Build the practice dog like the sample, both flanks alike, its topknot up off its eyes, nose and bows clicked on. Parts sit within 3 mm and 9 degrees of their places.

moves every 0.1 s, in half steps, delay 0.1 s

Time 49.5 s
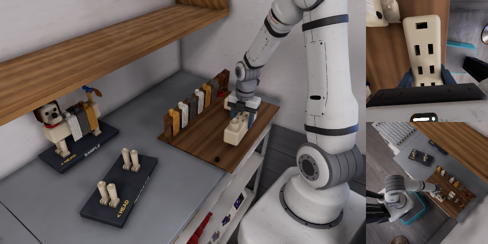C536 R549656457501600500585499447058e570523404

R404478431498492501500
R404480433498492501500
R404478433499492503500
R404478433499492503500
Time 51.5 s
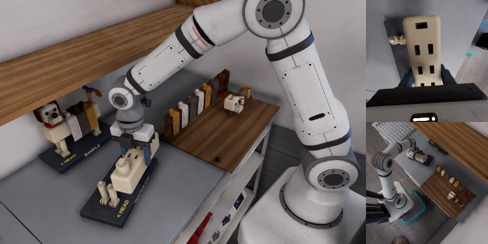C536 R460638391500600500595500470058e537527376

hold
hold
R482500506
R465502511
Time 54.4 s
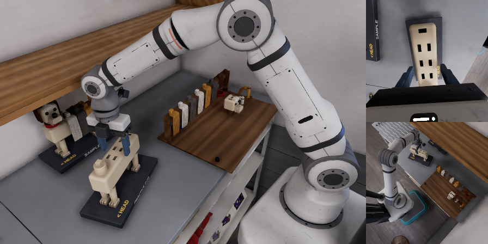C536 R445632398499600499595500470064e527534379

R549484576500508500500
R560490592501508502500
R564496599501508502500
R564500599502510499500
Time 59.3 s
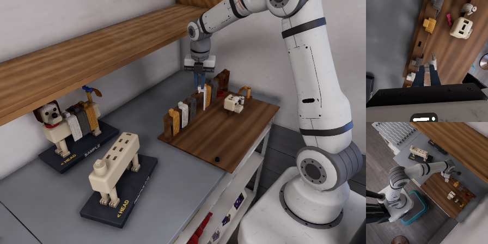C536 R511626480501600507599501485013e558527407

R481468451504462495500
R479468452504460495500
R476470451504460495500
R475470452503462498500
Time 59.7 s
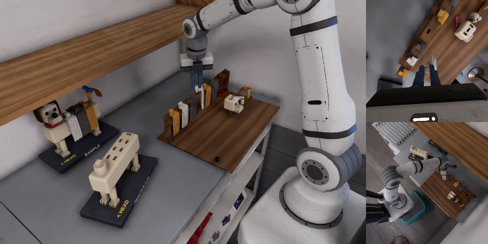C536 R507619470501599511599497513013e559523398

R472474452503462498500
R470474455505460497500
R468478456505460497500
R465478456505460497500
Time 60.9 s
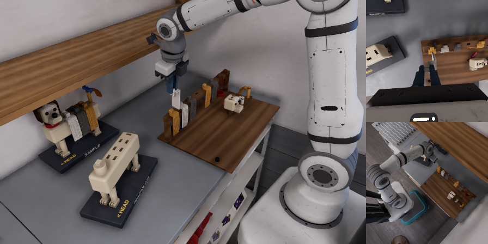C536 R485608443493597521557486581013e562518382

R454490460506460499500
R451492459505462497500
R452492461506462499500
R452492461506460499500
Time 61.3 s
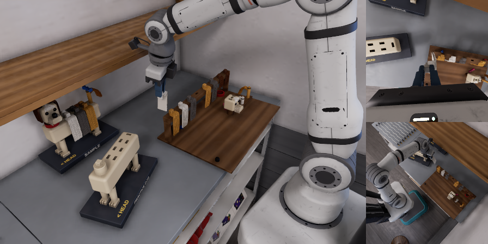C536 R475606435489597523532481593013e560518379

R452492461506460499500
R451492459505460497500
R451492459505462497500
R451494459505460497500
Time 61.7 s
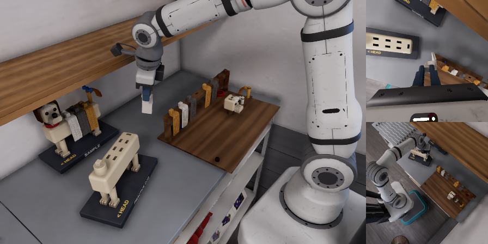C536 R466604427483596524504477597013e558519378

R452496461505460497500
R452498461503460498500
R452500461503462498500
R454502460502462496500
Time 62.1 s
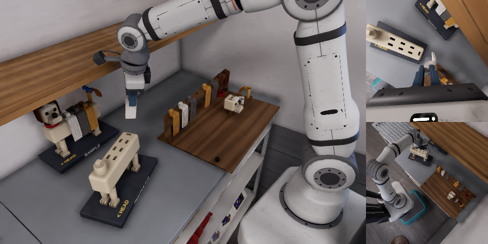C536 R456603418479595521477474594013e553520377

R455506462502460496500
R457508462502460496500
R459514461501460495500
R464518461500462493500
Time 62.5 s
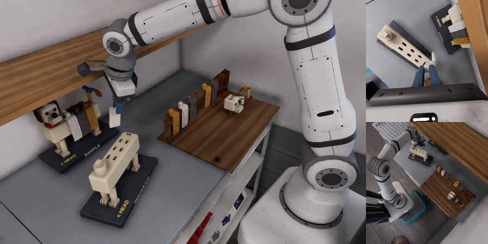C536 R447605410476596517451473583013e548522377

R467526463499462491500
R474530467499462491500
R479534468498462489500
R484538468497462488500
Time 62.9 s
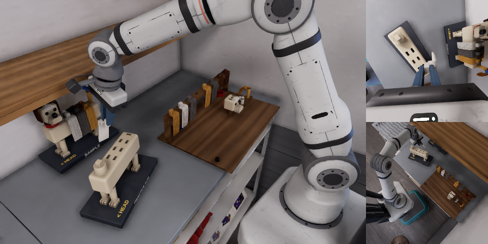C536 R441610403479597511429477566013e541525376

R489542469496462486500
R494546469495464484500
R499548470495466484500
R500544472495468484500
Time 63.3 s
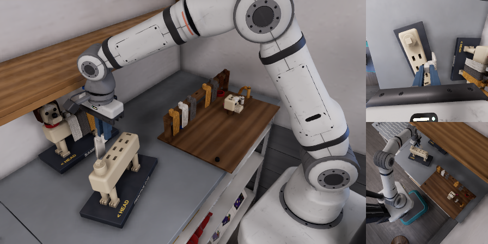C536 R439619396487599504412487546013e533529377

R501536478497474488500
R501526486497482490500
R502512492497490495500
R501504497499496498500
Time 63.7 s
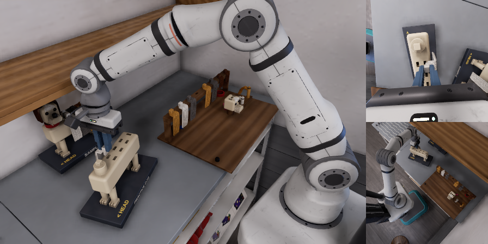C536 R439626392495600501405495531013e527533377

hold
hold
R504506500
R506514499
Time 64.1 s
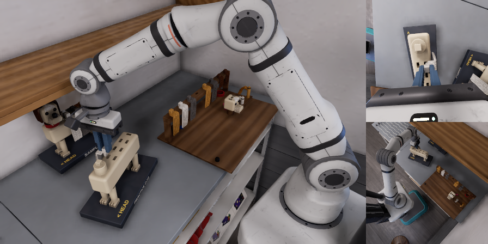C536 R439627392495600501405495530013e527533377

R506516499
R502514499501500497500
R500516500500500496500
R500516500498500492500
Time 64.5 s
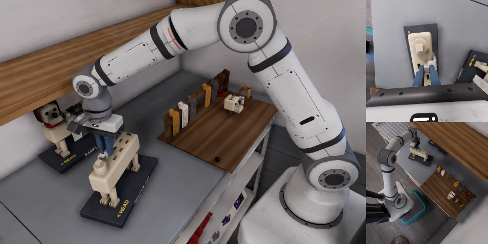C536 R440630392496600501405496530013e526533377

R500512500
hold
hold
R500502500500500500510
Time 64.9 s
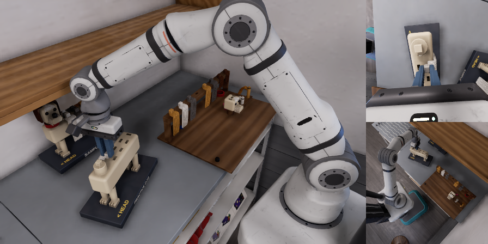C536 R440631392499600500405499530013e524535377

R500502500500500500509
hold
hold
R500490500
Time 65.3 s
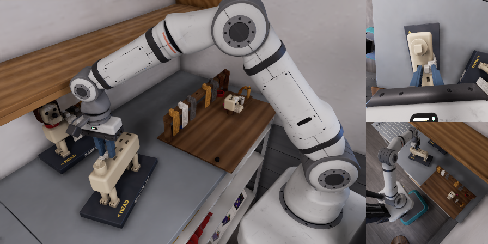C536 R440632392499600500405499530022e524535377

R501476502
R507468512
R519474528500502500500
R532484551500504500510
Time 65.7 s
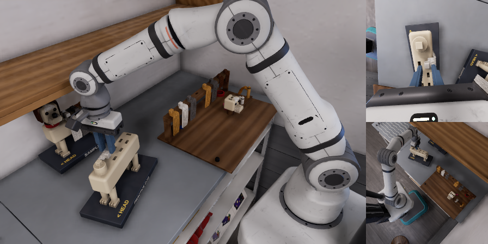C536 R440627393499600500405499530022e526534377

R548492574500506500500
R559496590500506500500
R565498596500506500500
R566502598502506499500
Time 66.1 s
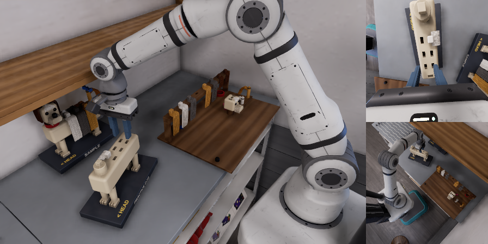C536 R450626409499600499406499534032e532531382

R566504598502508499500
R566506598502508499500
R568506597500506500500
R568504597501506502500
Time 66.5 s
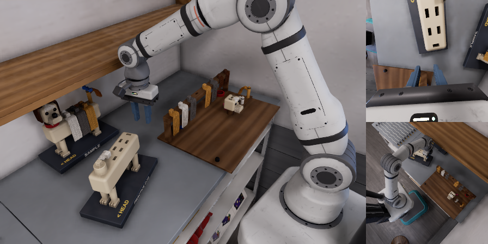C536 R463627429499600500408499538032e538529389

R568504597501508502500
R568504597502508499500
R569506596502506499500
R568506597500506500500
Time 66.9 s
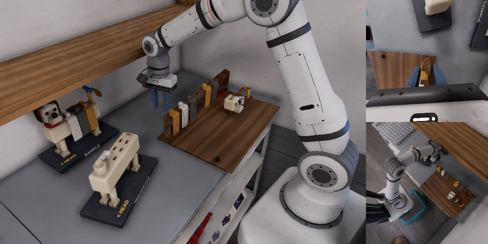C536 R477628450498600500410498543032e544528397

R569504596501506502500
R568506597502506499500
R568506594502508499500
R568506594500508500500
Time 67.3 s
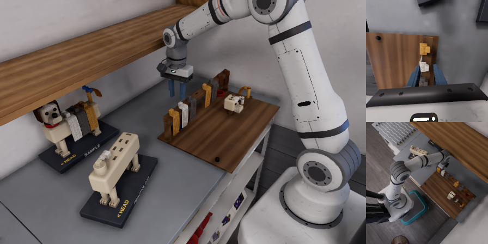C536 R491629470498600501412498547032e548530405

R569506596501506502500
R569506596503506501500
R568506597503508501500
R569506596
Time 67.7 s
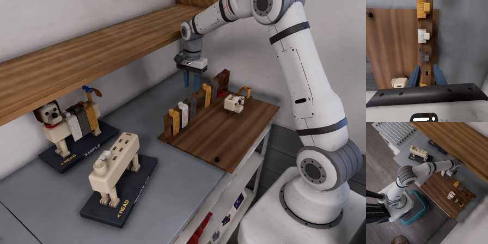C536 R505630489497600501414497551032e552534415

R569506596500506500500
R568506594503508501500
R566506591503508501500
R559504579503506501500
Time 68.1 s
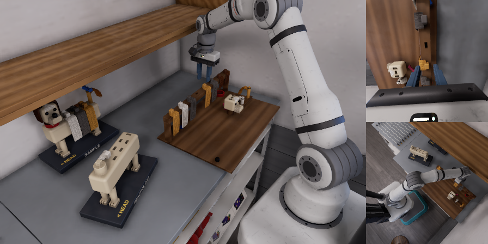C536 R519632509496600502417496555032e556540427

R545504562500504500500
R526502538
R512500516
hold
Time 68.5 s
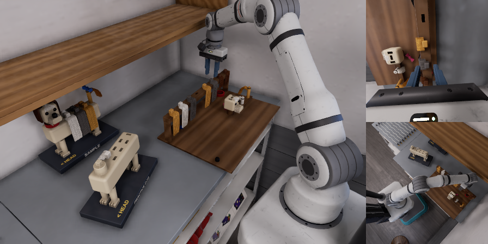C536 R527632520496600502418496557032e560546435

hold
hold
R500500500
R500502500500502500494
R500514500
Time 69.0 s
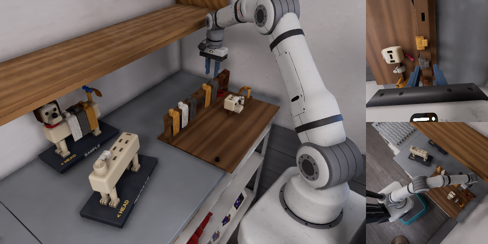C536 R527632520496600502418496557032e560547435

R498528501
R498538501
R498536501
R500522500
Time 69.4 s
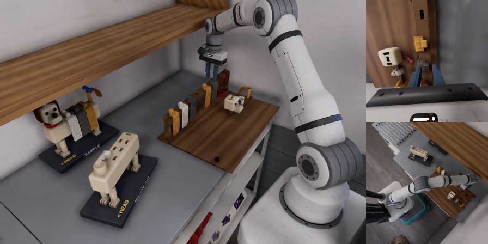C536 R527638521496600502419496558026e559548437

hold
hold
R500500500501500502474
R500500500
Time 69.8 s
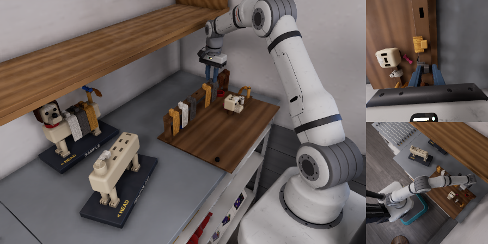C536 R527640521496600502419496558026e559549437

hold
hold
hold
hold
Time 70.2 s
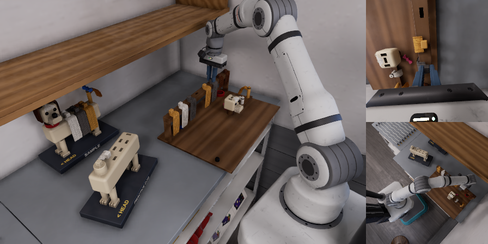C536 R527640521496600502419495558013e559549437

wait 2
R500484500
R502472499
R512468489500506500500
R521474476499512498500
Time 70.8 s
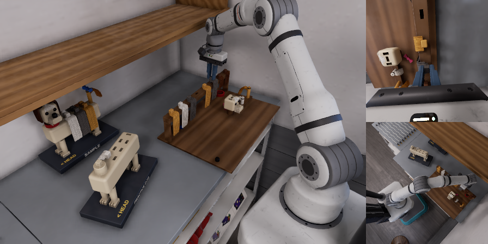C536 R527636521496600503419495558013e559548436

R525468463499524498500
R517458453499532498500
R503452445497538499500
R488450440496538500500
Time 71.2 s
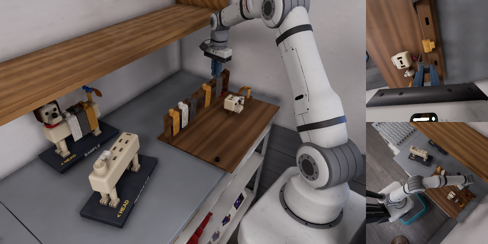C536 R531629513497600503431496572013e562541430

R476452438496540500500
R467454436497540502500
R460460435498540504500
R457462434496538505500
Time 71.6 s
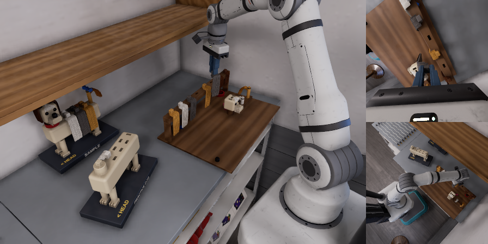C536 R526620500496600501453497588013e563533419

R452466433496538505500
R449468432496540505500
R447472432496540505500
R446474434497540506500
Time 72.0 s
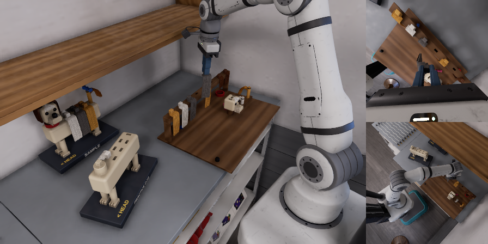C536 R516613486493600500480498598013e562527409

R442478436497538506500
R438480437498538508500
R436482438498538508500
R436484438498540508500
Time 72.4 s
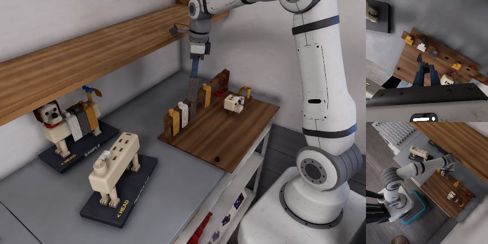C536 R504609473489599501507500600013e562523400

R436486438495540507500
R434488439495538507500
R435488440496538509500
R435488440496538509500
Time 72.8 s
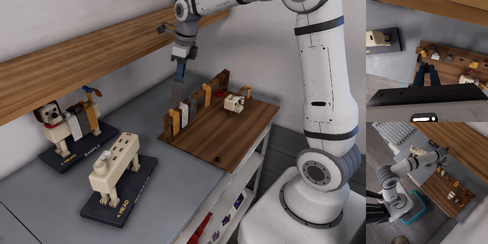C536 R491606460484599502534503594013e560521393

R437490439496540509500
R435490440496540509500
R435490440494538510500
R435490440494538510500
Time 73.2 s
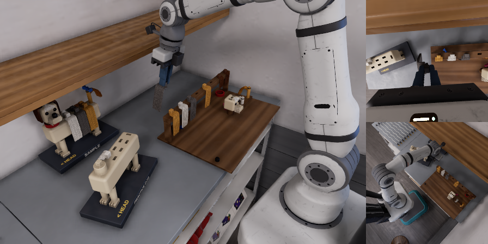C536 R478604448479598505558508581013e559520388

R435494440495538512500
R437496439494538513500
R438498441493538511500
R440500444493538511500
